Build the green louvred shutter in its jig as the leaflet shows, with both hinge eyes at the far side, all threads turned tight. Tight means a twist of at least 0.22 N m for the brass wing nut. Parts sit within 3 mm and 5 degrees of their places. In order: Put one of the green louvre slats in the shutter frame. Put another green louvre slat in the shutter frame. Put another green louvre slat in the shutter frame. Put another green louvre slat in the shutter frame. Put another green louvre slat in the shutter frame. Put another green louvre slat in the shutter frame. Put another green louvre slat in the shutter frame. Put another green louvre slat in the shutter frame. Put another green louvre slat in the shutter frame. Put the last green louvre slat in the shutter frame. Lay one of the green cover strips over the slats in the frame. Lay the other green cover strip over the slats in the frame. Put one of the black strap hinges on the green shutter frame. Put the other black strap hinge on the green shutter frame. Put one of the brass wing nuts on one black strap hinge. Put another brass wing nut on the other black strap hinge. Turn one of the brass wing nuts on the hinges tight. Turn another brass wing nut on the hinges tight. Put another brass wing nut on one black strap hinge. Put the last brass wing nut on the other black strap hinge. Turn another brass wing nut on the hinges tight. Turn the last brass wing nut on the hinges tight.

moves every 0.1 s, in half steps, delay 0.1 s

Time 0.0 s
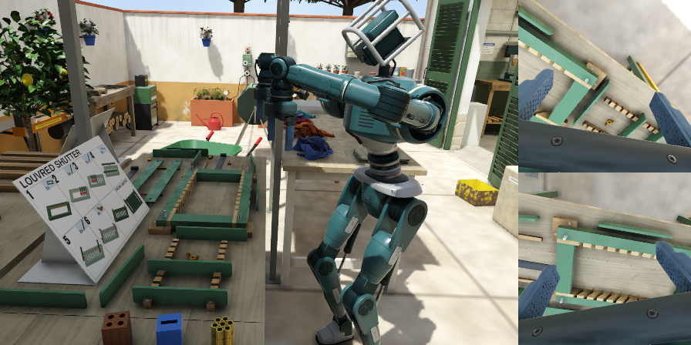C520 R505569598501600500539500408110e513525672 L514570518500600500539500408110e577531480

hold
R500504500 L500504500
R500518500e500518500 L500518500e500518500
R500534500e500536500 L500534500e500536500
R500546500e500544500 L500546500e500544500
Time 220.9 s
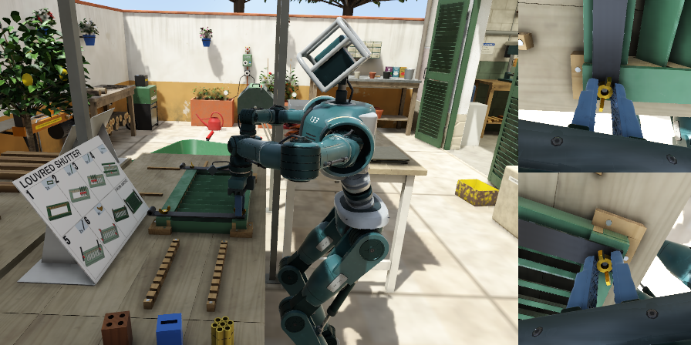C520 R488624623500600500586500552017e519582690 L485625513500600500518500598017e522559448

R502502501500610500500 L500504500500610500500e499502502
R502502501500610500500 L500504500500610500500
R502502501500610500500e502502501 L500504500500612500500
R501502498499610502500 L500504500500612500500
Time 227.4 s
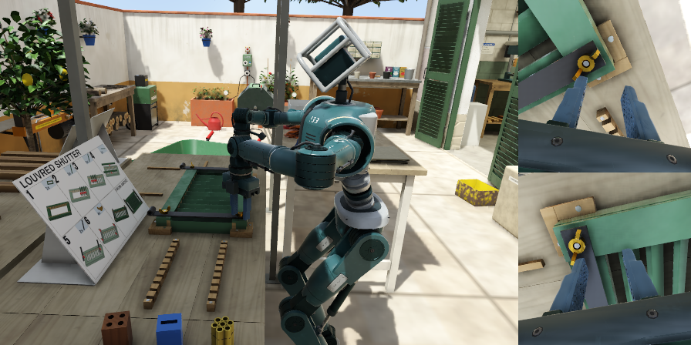C520 R482622618500600500501500400040e511584684 L485623506500600500575500434040e530561443

R537500521 L510500540
R544500509 L526500538
R543500499 L532500532
R537500483 L538498515
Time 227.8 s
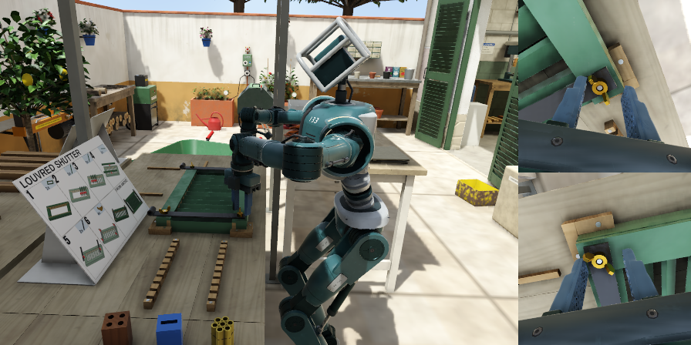C520 R489623621500600500501500400041e517583689 L488623514500600500575500434041e523559447

R524500466 L540500492
R506500457 L534502472
R490500456e462500466 L524500463
R476500471 L506500464
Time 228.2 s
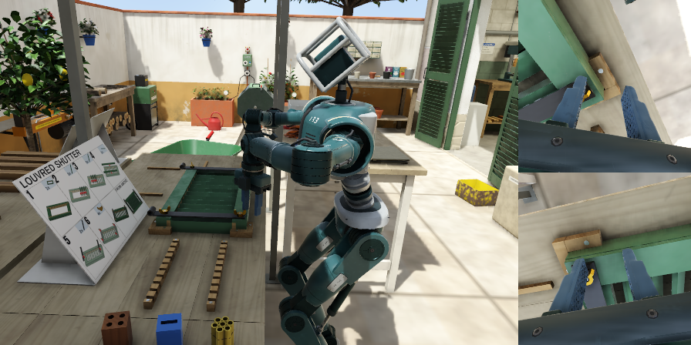C520 R493623616500600501500501400041e514584686 L494623512499600500575501434041e528560444

R470498488 L490500470
R475500498 L484500480
R483498501 L487500487
R490492501499496502500 L491494492498496499500
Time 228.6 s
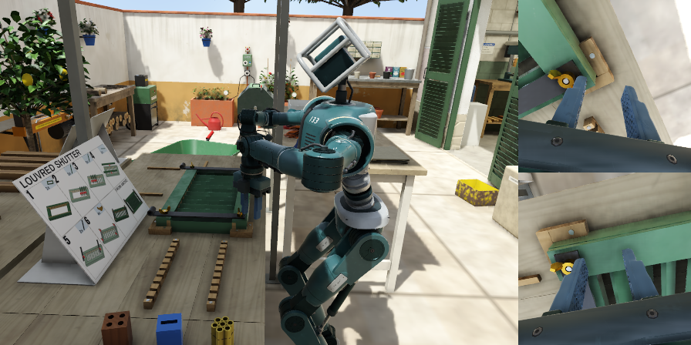C520 R489623612501600500500500400041e509584682 L494623506500600500575500433041e533562442

R495486504499486502500 L493488500500486500500
R498486518500460500500 L485486512499460502500
R502490530500432500500 L479488522499432502500e469478516
R502496537500412500500 L475494529500412500500
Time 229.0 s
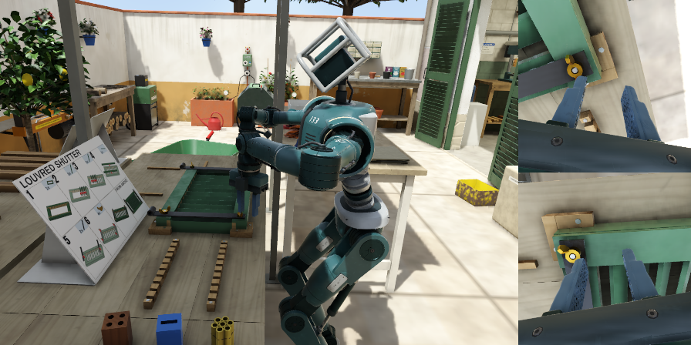C520 R487620614500600500522500403041e510583683 L491620507500600500587500451041e532561442

R503498540502404501490 L473498528500404500490
R502500534502416501500 L475500524500416500500
R502502527500436500500 L483500520500436500500
R501500513501466498500 L492500509500466500500
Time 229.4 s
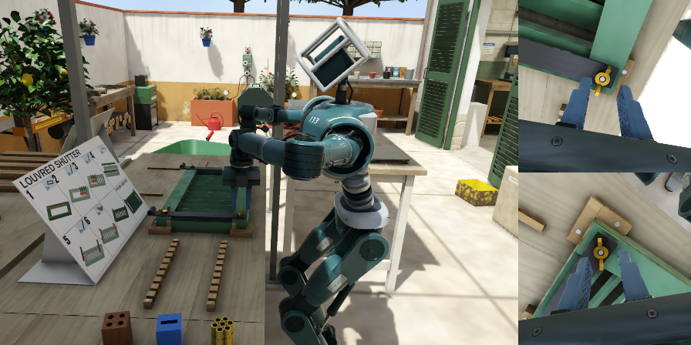C520 R488620622500600500577500436031e517581689 L486620513500600499599500514031e523558447

R501500503
R500500500
R500500500500500500500
L499500502
R500500500500504500500 L500500500500502500500
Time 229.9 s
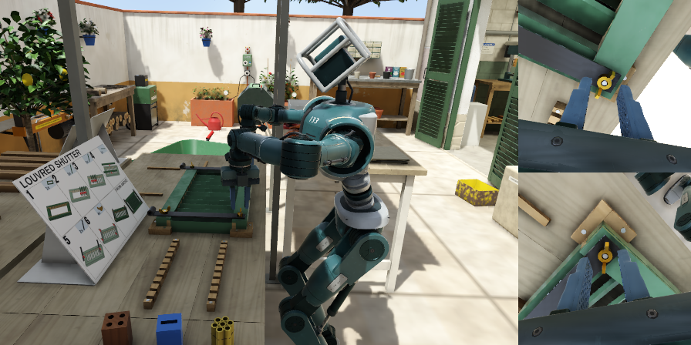C520 R488620623500600500582500443031e518581690 L485620514500600499597500523031e522557448

R500502500500518500500 L500502500500518500500
R498504499500534500500 L501504498500536500500e504494498
R498510499500542500500 L501510498500544500500
R499518497500542500500 L501516498500542500500
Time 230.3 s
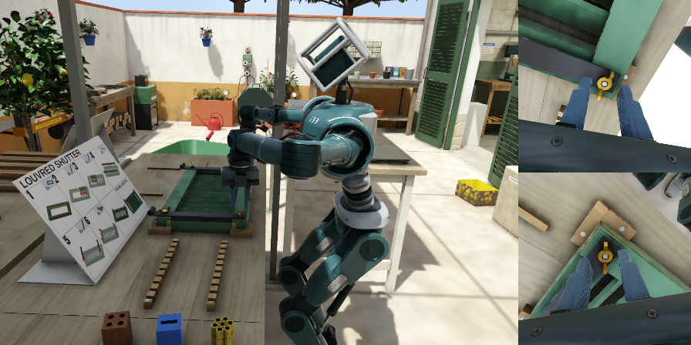C520 R488620623500600500574500433031e518582690 L485620513500600499600500510031e522557448

R498524499500526500500 L501524498500526500500
R500524500 L501526498
R500516500 L500516500
R500506500499500502469 L500506500500500500469
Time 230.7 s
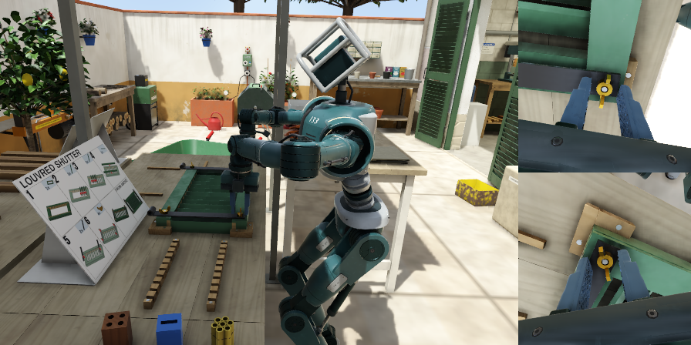C520 R488625623501600500559500419031e518584690 L485625513500600500599500489031e522559448

hold
R500500500
hold
L500500500
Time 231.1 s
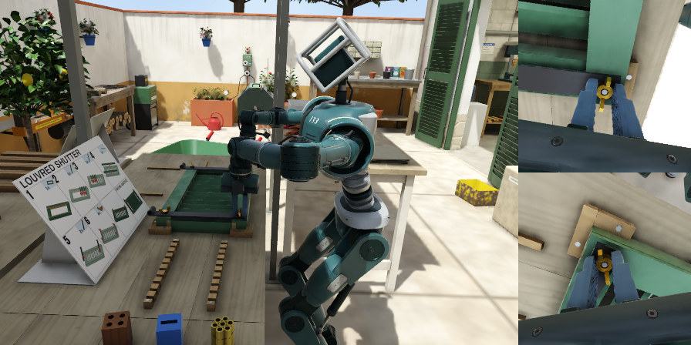C520 R488626623500600500559500419017e519584690 L485626513500600500599500489017e522559448

hold
L500500500500502500500
R500500500500510500500 L500500500500510500500
R500500500500524500500 L500500500500524500500
R500500500500544500500e498492499 L500500500500546500500
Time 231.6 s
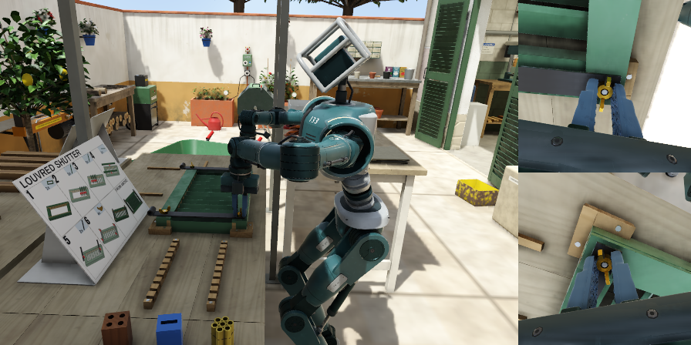C520 R488626623500600500558500418017e519584690 L485626513500600500599500487017e522559448

R500500500500564500500 L500500500500564500500
R500500500500574500500 L500500500500572500500
R500500500500576500500 L500500500500576500500
R500500500500578500500 L500500500500578500500e499498502
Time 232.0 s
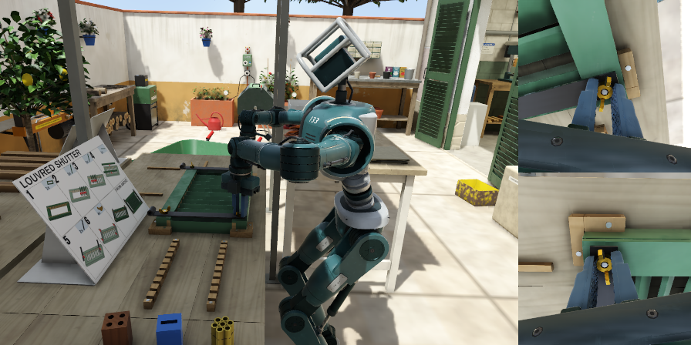C520 R488626623500600500523500403017e519584690 L485626513500600500587500451017e522560448

R500500500500578500500 L500500500500578500500
R500500500500578500500 L500500500500578500500
R500500500500580500500 L500500500500580500500
R500500500498580499500 L500500500500580500500e498498503
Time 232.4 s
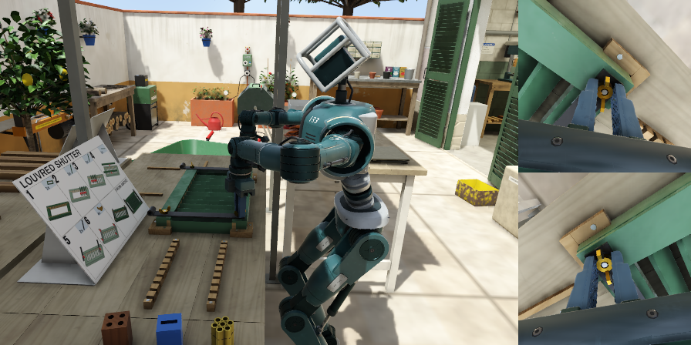C520 R488626623500600500458500409017e519585690 L485626513500600500539500408017e522560448

R500500500498578499500 L500500500500578500500
R500500500500570500500 L500500500500570500500
R500500500500558500500 L500500500500556500500
R500500500500538500500 L500500500500536500500
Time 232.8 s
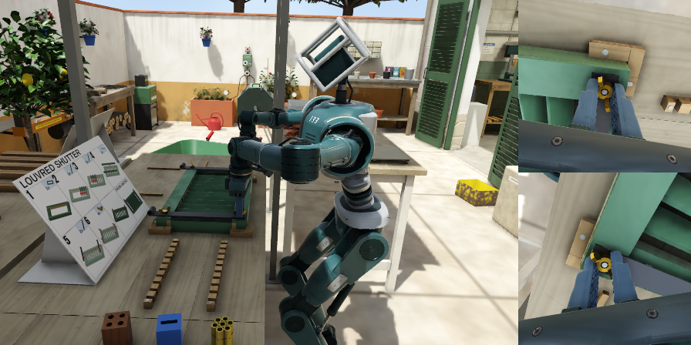C520 R488626623500600500419500441016e519585690 L485626513500600500489500401016e522560448

R500500500500520500500 L500500500500518500500
L500500500500510500500
hold
hold
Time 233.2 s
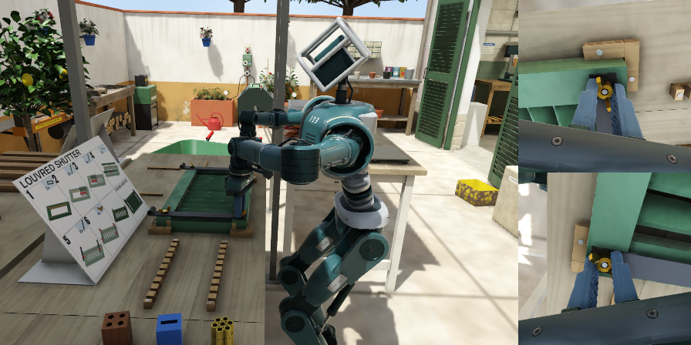C520 R488626623500600500408500460016e519586689 L485626513500600500468500405016e522560448

R500500500500504500514 L500500500500504500514
hold
hold
hold
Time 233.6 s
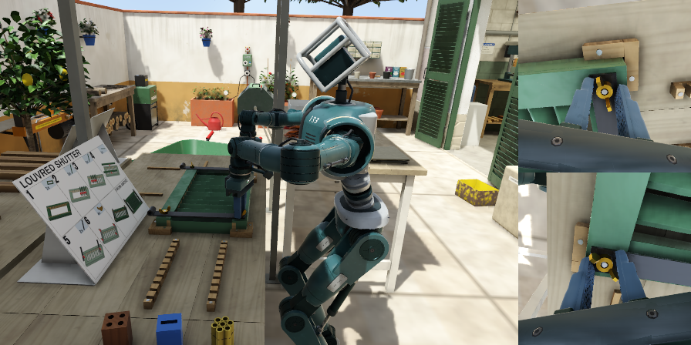C520 R488626623500600500408500461030e519586689 L485626513500600500467500406030e522560448

R500498500 L500498500
R500492500 L500492500
R500482500 L500482500
R500464500e493480500 L500464500
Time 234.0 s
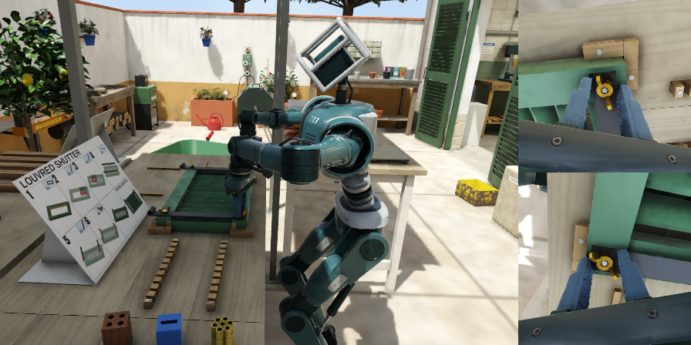C520 R488624623500600500408500462030e519586689 L485625513500600500466500406030e522560448

R500446500e490460501 L502446501e506476502
R509428501e492444502 L509428501
R522418500e497430505 L522418500
R540418500 L542420498
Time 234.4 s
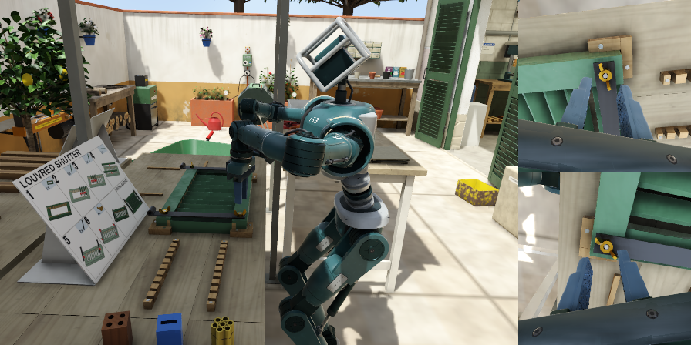C520 R489611623500600500408500462030e517578690 L487611513499600500466500406030e524556447

R557430500500500500540 L558430499498500499540
R557452500e522444514 L557450500
R548474500e520454510 L545474500
R529488499 L527490498
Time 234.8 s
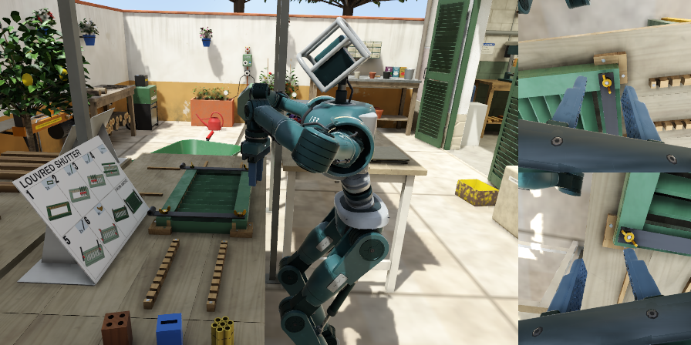C520 R501598623499600501408499462048e519565692 L498598513499600499466499406045e529552445

hold
hold
hold
hold
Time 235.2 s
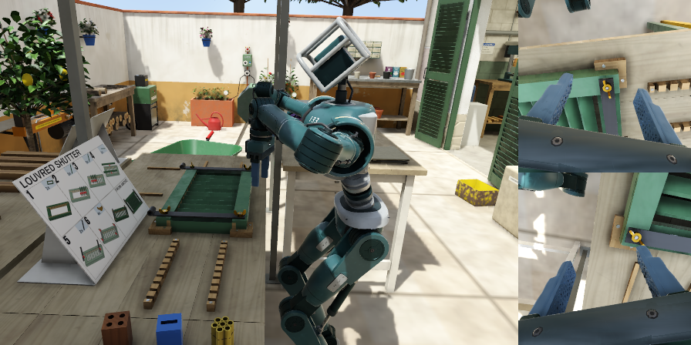C520 R503597623500600500408500462070e521563693 L500597513500600499466499406070e531552445

hold
hold
hold
hold
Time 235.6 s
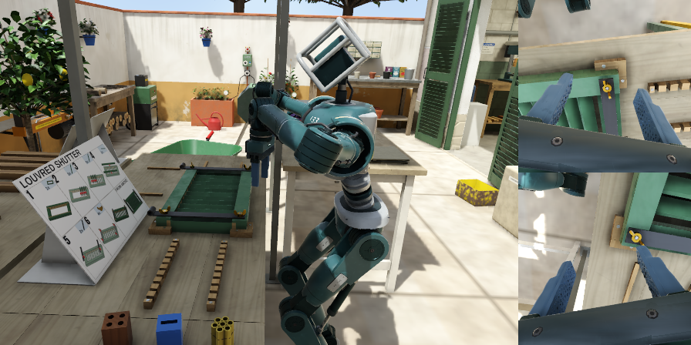C520 R503597623500600500408500462070e521563693 L500597513500600499466499406070e531552445

hold
hold
hold
hold
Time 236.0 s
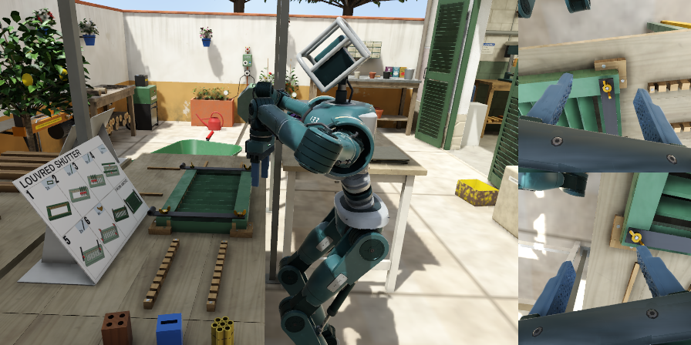C520 R503597623500600500408500462070e521563692 L500597513500600499466499406070e531552445

done
